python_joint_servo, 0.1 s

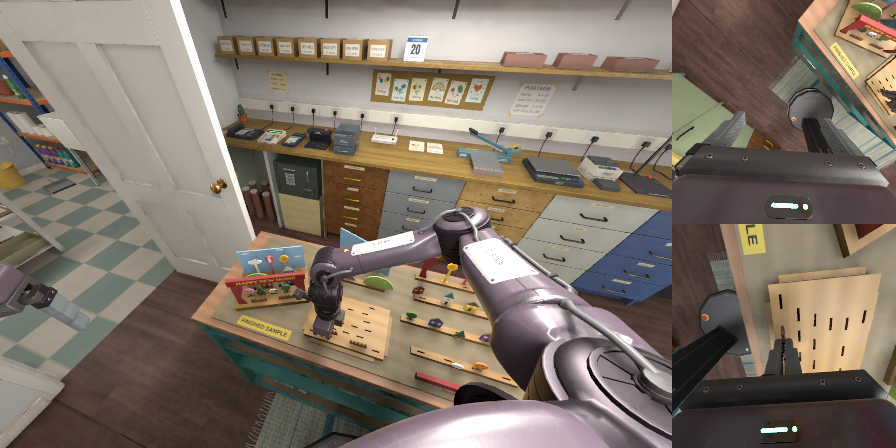R joints 72 32 -106 95 -66 -17 -80, 409 -117 75, 0 0 -100, 77 -64 0, 3. L joints -15 135 21 113 -70 39 134, 419 344 431, 0 0 -100, -1 -100 0, 110. Torso joints 894. Base. Head -22 42. Camera 121 -18 776, 69 -29 -67, -38 -93 1
right.servo_j([1.258, 0.565, -1.845, 1.651, -1.145, -0.289, -1.390])
right.gripper.move(0.003)
left.servo_j([-0.266, 2.362, 0.361, 1.968, -1.219, 0.678, 2.344])
left.gripper.move(0.110)
torso.move(0.894)
base.move(0.000, 0.000, 0.000)
head.move(-0.388, 0.735)

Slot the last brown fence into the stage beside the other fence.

right.servo_j([1.252, 0.560, -1.848, 1.642, -1.139, -0.291, -1.395])
right.gripper.move(0.000)
